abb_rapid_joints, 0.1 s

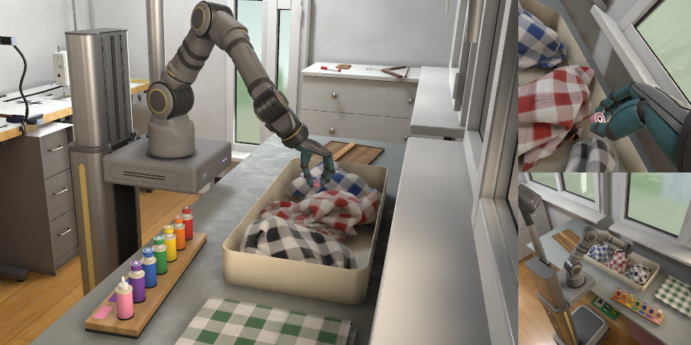R joints 14 29 -21 101 66 48 -102, 510 -156 161, 5 3 -100, 90 43 6, 13, tips 13 26 105, 20 52 105, 5 51 105. Torso joints 552. Base. Camera 724 -1328 580, -27 91 -32, 95 30 2
MoveAbsJ [14.2,29.0,-21.3,101.4,66.0,48.0,-101.9], vmax, fine, tool0;
g_MoveTo 13.0;
Set_thumb [12.9,25.7,104.6];
Set_index [20.0,52.2,105.1];
Set_middle [4.9,50.5,105.4];
Set_torso [552.4];
Set_base [0.0,0.0,0.0];

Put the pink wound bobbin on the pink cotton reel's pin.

MoveAbsJ [19.8,29.7,-24.3,100.9,66.9,48.6,-101.8], vmax, fine, tool0;
g_MoveTo 0.2;
Set_thumb [13.1,33.9,102.6];
Set_index [19.2,48.0,103.8];
Set_middle [4.9,46.3,103.8];
Set_base [0.0,0.1,0.0];
